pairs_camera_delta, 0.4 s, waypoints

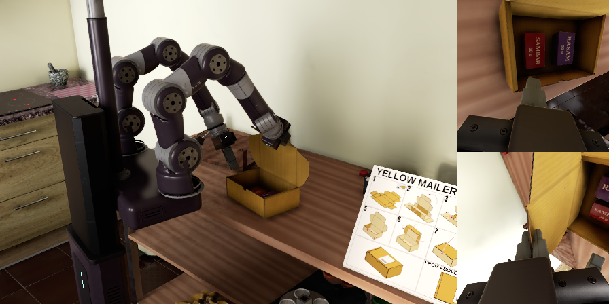R 186 -39 1748, 34 25 91, -50 86 -5, 6. L 19 48 1876, 40 91 7, 31 -7 -95, 0. Base. Camera 845, -3 -93 -36

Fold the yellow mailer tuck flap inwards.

R: position x=+0 y=+1 z=+0 rotation rx=+0.2 ry=+0.1 rz=+0.2 grip=-6 | L: position x=+12 y=-39 z=+50 rotation rx=+7.3 ry=+15.3 rz=-2.6 | base forward=+0 left=+0 turn_left=+0.0
